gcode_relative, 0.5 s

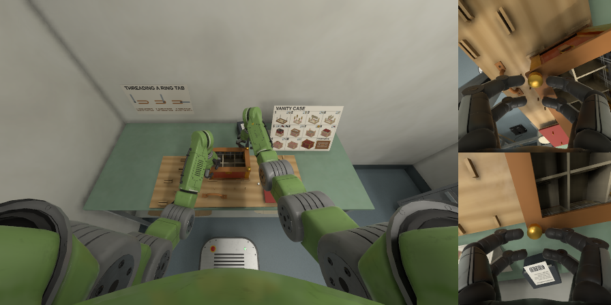R 649 -109 137, 7 -2 -100, 18 98 0, 30, tips 19 -23 130, 18 23 131, -18 20 130, -18 -20 129. L 483 94 136, -4 -6 -100, 86 -51 0, 30, tips 19 24 131, 18 -22 131, -18 -20 130, -18 20 130. Base. Head 0 56. Camera 106 0 875, 56 0 -83, 0 -100 0

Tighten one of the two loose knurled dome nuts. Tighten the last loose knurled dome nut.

T1 G91 G1 X-6.0 Y16.3 Z-0.3 A0.4 B0.1 C56.9 S29.1
T1 M100 (index) 0.0 -1.1 0.3
T1 M100 (middle) 0.0 1.2 0.4
T1 M100 (ring) 0.0 -0.8 0.9
T2 G91 G1 X18.3 Y1.4 Z-0.2 A0.6 B-0.2 C58.9 S29.0
T2 M100 (index) 0.0 -0.2 -0.9
T2 M100 (middle) 0.0 -1.0 1.2
